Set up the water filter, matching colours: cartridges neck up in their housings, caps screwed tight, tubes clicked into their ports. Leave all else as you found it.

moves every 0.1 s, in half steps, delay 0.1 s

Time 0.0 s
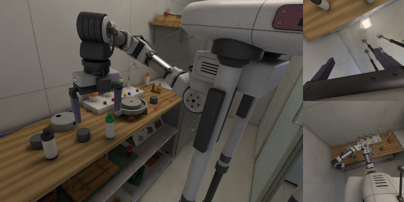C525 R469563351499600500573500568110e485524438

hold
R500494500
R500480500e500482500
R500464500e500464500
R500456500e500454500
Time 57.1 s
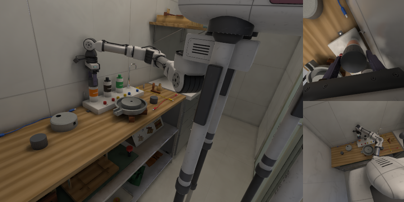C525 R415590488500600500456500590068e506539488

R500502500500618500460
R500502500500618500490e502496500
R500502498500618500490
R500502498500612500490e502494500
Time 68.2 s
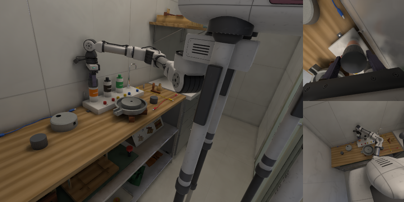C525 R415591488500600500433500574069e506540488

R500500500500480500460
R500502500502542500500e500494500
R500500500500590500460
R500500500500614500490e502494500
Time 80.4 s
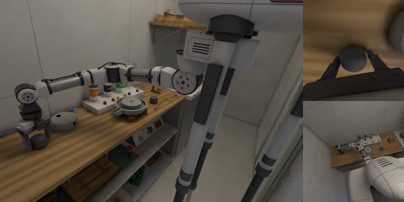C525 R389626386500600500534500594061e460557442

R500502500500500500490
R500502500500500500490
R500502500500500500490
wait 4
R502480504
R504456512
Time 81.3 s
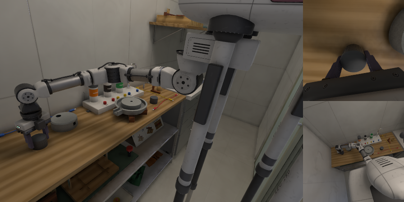C525 R390626386500600500534500594058e460557442

R517432536500498500500
R531426561e529458563
R541426579500496500500e543458579
R544428587500494498500e547460577
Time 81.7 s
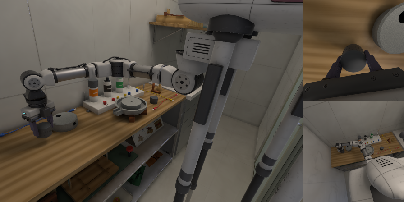C525 R395612397499600500533500594058e466549454

R544436591500494498500e555466577
R546444595500496498500e559474573
R546448599500494500500e567474573
R548456601500494500500e571478569
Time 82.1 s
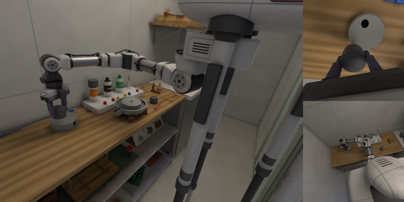C525 R404600416500600500529500596058e478544469

R546458603500494498500e569480561
R544460603500494498500e569482555
R544462603500494500500e569482549
R544464605500496500500e571484545
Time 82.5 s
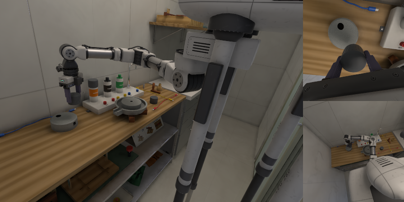C525 R412593434500600500525500597058e489541479

R542460605500494500500e569484539
R540460607500494500500e565482533
R542462607502494500500e565482529
R540462607502496500500e562486525
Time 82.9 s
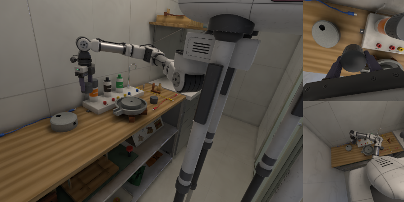C525 R420585456500600500521500598058e503537487

R540462607500494500500e554482519
R538466607500494498500
R538478609500494500500
R536492611500494500500
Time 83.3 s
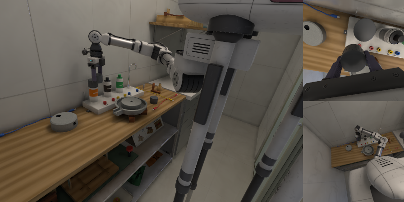C525 R428577478500600500517500599058e515534492

R536504615502494500500e542504511
R534510611502496500500e534498507
R530512595502496500500
R523510574
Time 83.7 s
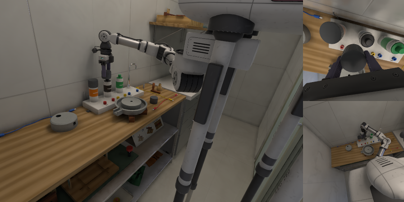C525 R436579503500600500513500599058e525535494

R513504542
R504502516
R500500502500498500500
hold
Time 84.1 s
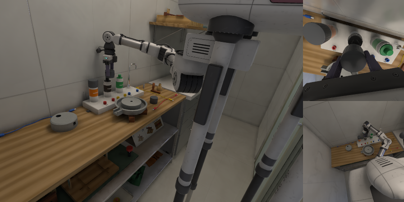C525 R437579508500600501512499599058e526536494

hold
hold
R494500502500484500500
R488502506500466500500
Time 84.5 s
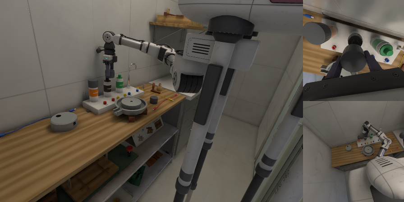C525 R437579508500600500511500599058e526536494

R482504512500450500500e480498496
R480504514500440500500e478496494
R480508514502432500500e482500494
R484514510502430500500e486508496
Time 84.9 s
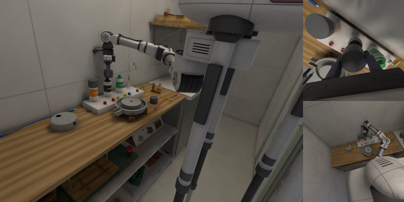C525 R434580511500600501469500595058e521536493

R488520506500430500500e492512498
R494528504500434500500e498516500
R498534502500442500500e500518502
R500532500500456500500
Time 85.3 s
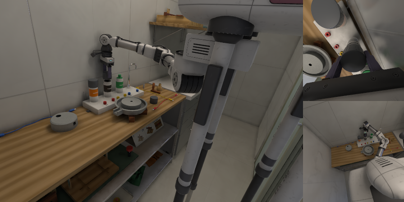C525 R432585512500600501433499575058e520538493

R500524500500474500500
R500518500
R500508500
hold
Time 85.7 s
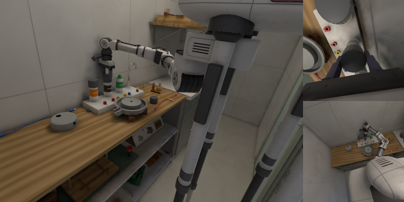C525 R432589512500600501422499563058e520541493

hold
R500506500500546500500
R500506500500594500500e500502500
R498504498500620500500
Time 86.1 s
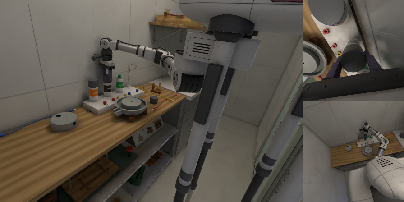C525 R432589512499600501436499577059e521541494

R498504500500622500500e498500500
R498504500500622500500
R498504500500622500500e500498498
R498504500500622500500
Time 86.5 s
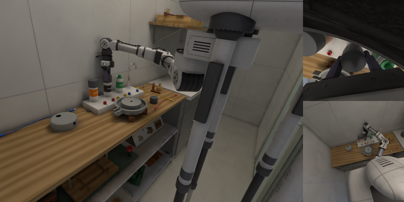C525 R432589512500600501523499597058e520541493

R498504500500622502500e502498502
R498504500500622502500
R498504500500616502500e500498500
R498504500500590502500
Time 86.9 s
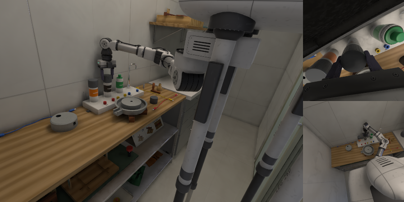C525 R432589512500600501587499549058e520541493

R498504500500562502500
R498504500500546502500
R498504500500542502500
R498504500500542502500
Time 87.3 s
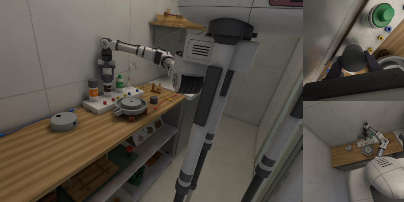C525 R432589512500600501599500514058e520542493

R498504500500546502500e500496502
R498504500500572502500
R500504500500592502511
R500504502500572500500e502502500
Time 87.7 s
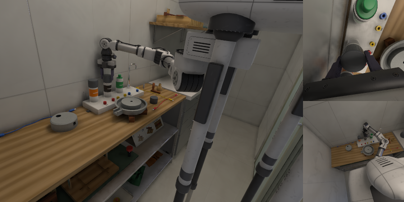C525 R432589512500600500597500477058e520541493

hold
R500504500502494502500
R500500498500472502500
R500498500500462500500
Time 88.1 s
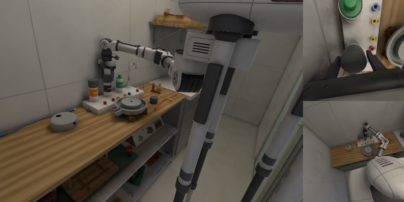C525 R432590512500600501592501461069e520541494

R500500500500462500500
R498500500500462500500
R500500500500456500500e500496500
R500500500500428500500
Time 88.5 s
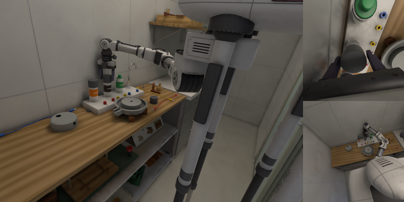C525 R432590512500600501600500491069e520542494

R500500500500400500500e500496500
R500500500500384500500
R500498502500382500500e498496500
R500500500500382500500
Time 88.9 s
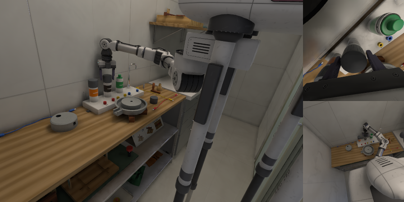C525 R432590512500600501585500553069e520542494

R500500500500380500500e498496500
R500502498500380500500
R500500500500380500500
R500500500500380500500e500500500
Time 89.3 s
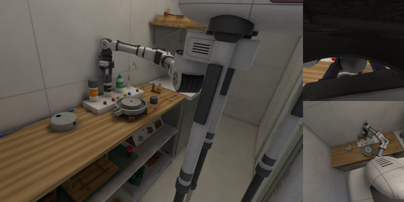C525 R432590512500600500508500600069e520542494

R500500500500380500500
R500500500502380500500e502492500
R500500500500388500460
R500500502500430500460
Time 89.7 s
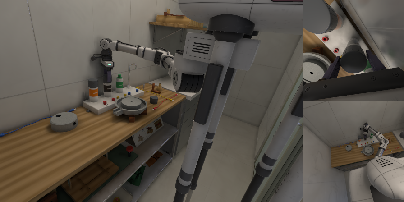C525 R432590512500600501433499574069e521541494

R500500500500482500460
R500500500500544500500
R500500500500588500460e500498500
R500500500500612500490
